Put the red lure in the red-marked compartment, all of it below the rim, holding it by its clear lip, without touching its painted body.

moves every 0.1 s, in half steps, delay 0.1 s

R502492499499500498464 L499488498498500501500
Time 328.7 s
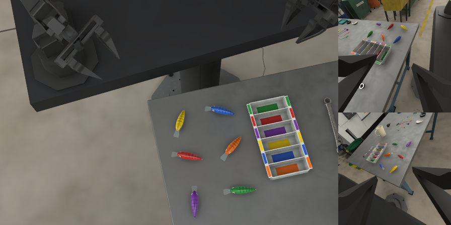C567 R451749386565558451436507423066 L567767415442561445462540584066

R512508487498496499500
R531530468498492501500
R553556445496484505500
R570574429495478509500
R579582422495474509500
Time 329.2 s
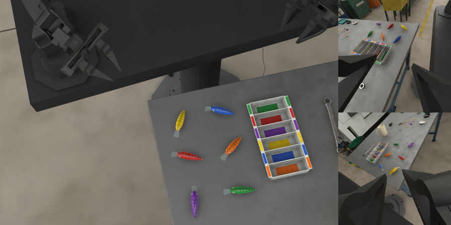C567 R456753381567558454442503419030 L567767415443561445462540584066

R581588420497472510500
R581588420497470510500
R580586418498468508500
R580586418496468505500
R578590417497470503500
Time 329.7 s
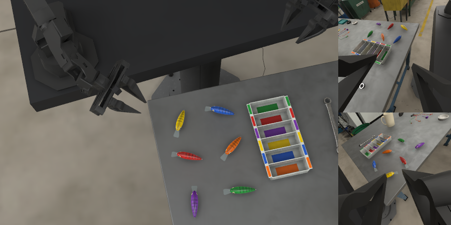C567 R473774365572563469464495407030 L567767415443561445462540584066

R572590422498472501500
R565586430498476501500
R554576439498482499500
R544564446498490499500
R532546458
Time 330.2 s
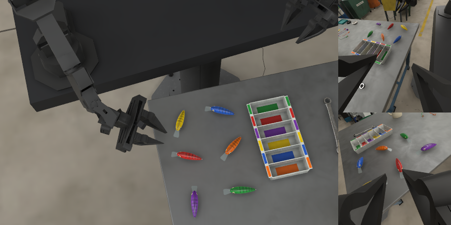C567 R483790354574564480480492402030 L567767415443561445462540584066

R520524470
R512506481
hold
hold
hold
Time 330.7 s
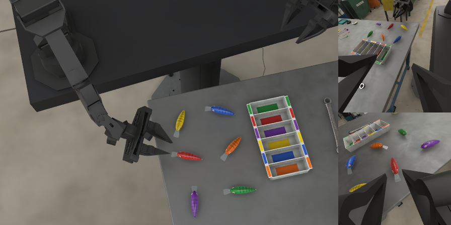C567 R486796351574564481481493402030 L567767415443561445462540584066

R505492491
R508506494498496499500
R512524495500494500500
R514538494499492502500
R517544493499492502500
R516540488
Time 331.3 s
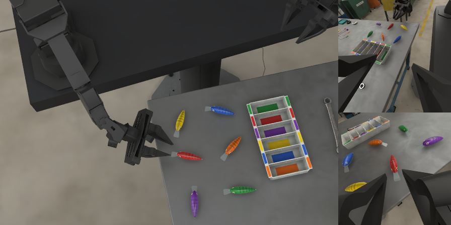C567 R487801351574566484484493401030 L567767415443561445462540584066

R517532486
R512518487
hold
R509496490
hold
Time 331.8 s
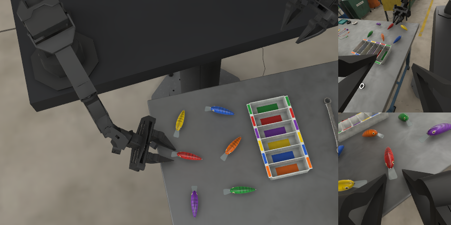C567 R488807350573567485486493401030 L567767415443561445462540584066

hold
hold
R506494495499500498497
hold
R506494495499500498497
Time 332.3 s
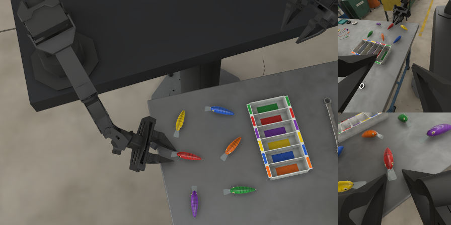C567 R488807349573566485486493401027 L567767415443561445462540584066

hold
R506494495498500499497
hold
R504494495498500499497
hold
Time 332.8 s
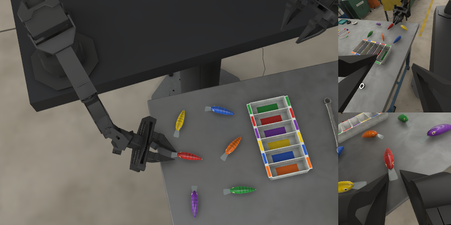C567 R488807350574566485486494401019 L567767415443561445462540584066

R504492493496500499497
hold
R504494493496500499497
hold
R504494495498500499497
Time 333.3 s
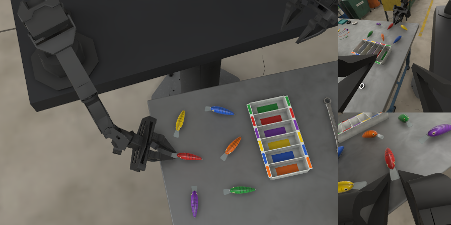C567 R489807349574566485486493401016 L567767415443561445462540584066

R504494495498500499497
R504494495498500499497
hold
R504494495498500499497
R504486495
R508454494495498496500
R514416494493496496500
R525374501492492500500
R542348507491488501500
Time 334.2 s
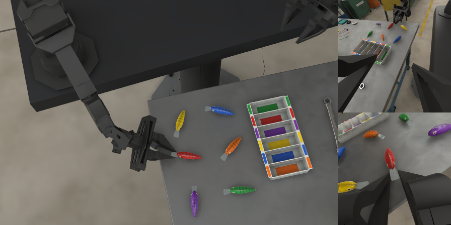C567 R489805350573567487486495401015 L567767415443561445462540584066

R567372521493486508500
R592414535496482513500
R614444544497480516500
R630458548497478516500
R635478552501476517500
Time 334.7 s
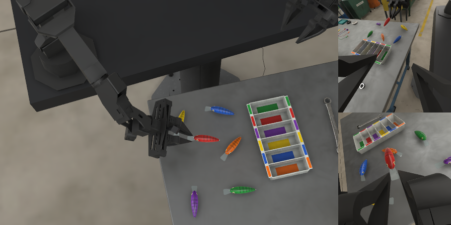C567 R503789355567574494495496400015 L567767415443561445462540584066

R637486553503476518500
R637488553504476516500
R635490552502478515500
R629492550502480513500
R617494547501482511500
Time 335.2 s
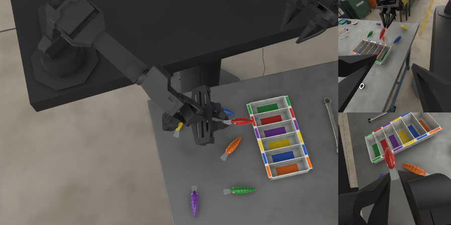C567 R530789366557582506510501401015 L567767415443561445462540584066

R601500533500486506500
R582504519499490502500
R556502507
R535496502
hold
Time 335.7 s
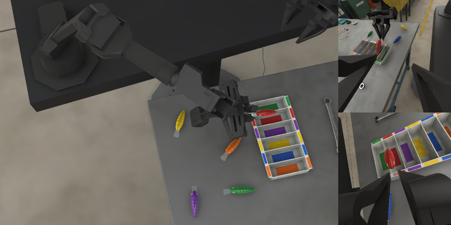C567 R544792371553584511516502401015 L567767415443561445462540584066

hold
R509482499
hold
R509484499
R516496501497504495500
R525510501494506492500
